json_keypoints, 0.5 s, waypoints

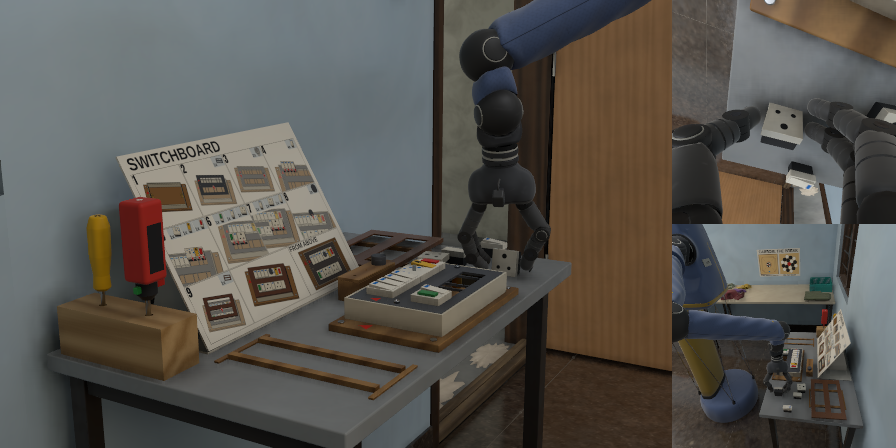R 598 -497 32, -1 -17 -99, 98 18 -4, 52, tips 0 -38 177, 15 36 178, -15 37 178. Camera 136 995 467, 46 -86 -23, -88 -47 -2
{"arm": {"points": [599.5, -476.5, 150.4, 563.0, -503.5, 33.7, 633.3, -490.5, 30.7], "thumb": [0.0, -37.9, 176.8], "index": [15.2, 35.9, 177.6], "middle": [-15.2, 36.6, 178.2]}}

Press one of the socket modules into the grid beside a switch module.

{"arm": {"points": [598.4, -477.0, 148.4, 562.8, -503.8, 31.6, 632.0, -491.0, 28.8], "thumb": [0.0, -35.4, 176.7], "index": [15.2, 33.9, 178.1], "middle": [-15.2, 34.1, 178.3]}}
